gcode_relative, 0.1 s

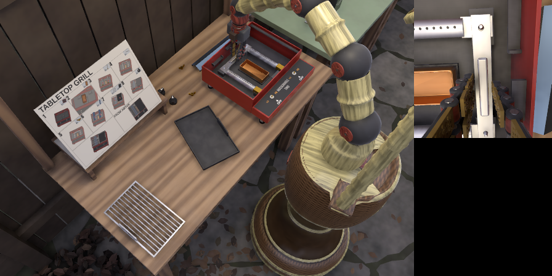R 608 -335 902, 0 0 -100, 97 -24 0, 26. Base. Camera 184 794 2218, 23 -44 -87, -89 -45 0

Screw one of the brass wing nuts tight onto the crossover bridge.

G91 G1 X0.3 Y-0.1 Z6.3 A0.0 B0.0 C0.0 S26.6
